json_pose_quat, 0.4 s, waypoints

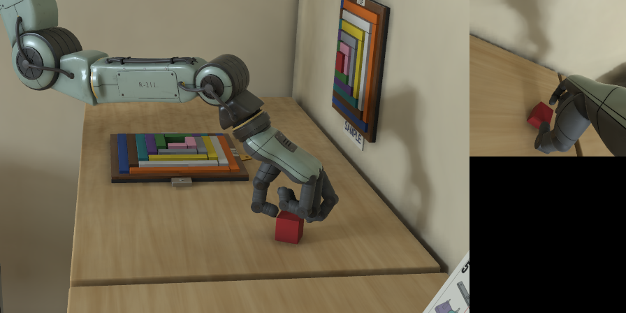R 674 168 28, 0 -1 -100, 94 35 0, 27, tips 22 25 129, 23 88 130, 8 52 90, -13 48 79. Base. Camera 1295 -821 542, -57 75 -33, 79 61 5
{"arm": {"position": [0.674, 0.168, 0.028], "rotation": [0.002, 0.568, 0.823, -0.002], "gripper": 0.027, "thumb": [0.022, 0.025, 0.129], "index": [0.023, 0.088, 0.130], "middle": [0.008, 0.052, 0.090], "ring": [-0.013, 0.048, 0.079]}, "base": [0.000, 0.000, 0.000]}

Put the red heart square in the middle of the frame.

{"arm": {"position": [0.672, 0.173, 0.046], "rotation": [0.002, 0.570, 0.821, 0.001], "gripper": 0.028}}
